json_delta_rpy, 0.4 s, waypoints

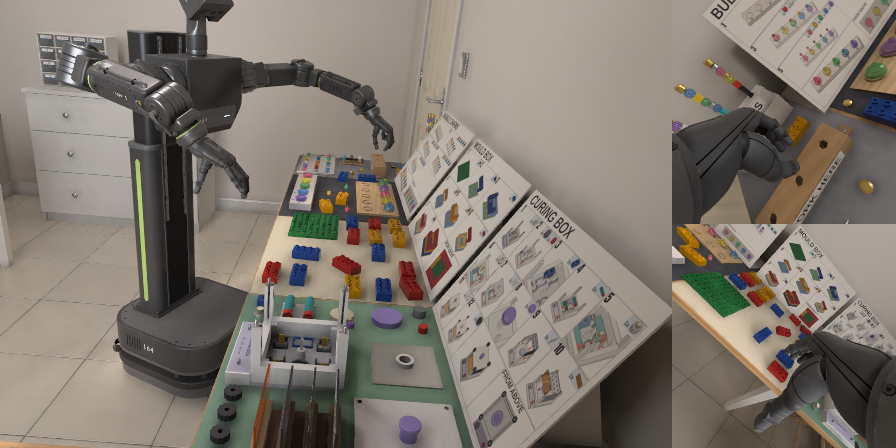R 519 -484 167, 0 0 -100, 87 49 0, 81, tips 13 -10 103, 18 89 104, 3 90 105, -11 90 102, -24 88 86. L 520 471 96, 0 -1 -100, -99 -10 0, 20, tips 13 -23 105, 20 -55 105, 5 -55 105, -8 -34 56, -18 -33 50. Base. Camera 1171 -1316 515, -39 85 -36, 90 44 8

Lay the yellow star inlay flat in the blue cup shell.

{"right": {"position": {"x": 0.1, "y": 0.0, "z": 0.0}, "thumb": {"thumb_x": -0.1, "thumb_y": 0.1, "thumb_z": 0.0}}, "left": {"position": {"x": 21.7, "y": 91.9, "z": -9.8}, "rotation": {"roll": 0.4, "pitch": -0.5, "yaw": -3.9}, "grip": 0.25, "thumb": {"thumb_x": 0.1, "thumb_y": 0.0, "thumb_z": 0.0}, "index": {"index_x": -0.2, "index_y": -0.8, "index_z": 0.0}, "ring": {"ring_x": 0.0, "ring_y": 0.0, "ring_z": 0.1}, "little": {"little_x": 0.1, "little_y": 0.0, "little_z": 0.1}}, "base": {"forward": -0.1, "left": 0.0, "turn_left": 0.0}}
